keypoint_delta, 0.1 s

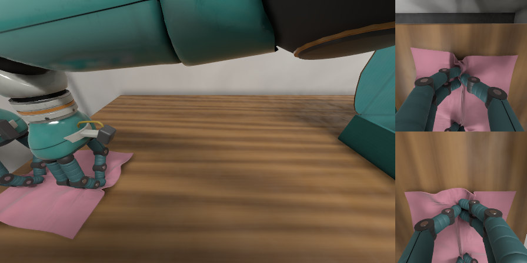R -213 237 170, -1 100 -3, -6 -3 -100, 0, tips 0 -9 146, 12 4 148, -12 4 148. L -352 238 179, 0 100 -2, 5 2 100, 0, tips 0 7 146, 12 -9 147, -12 -7 147. Base. Head 0 35. Camera 1056, 0 57 82, 100 0 0

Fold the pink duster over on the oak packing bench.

R501502501500501500500501500t500519490i500485492m500483492 L499502500500500504500500495t500499499i500506499m500501499 B500500500
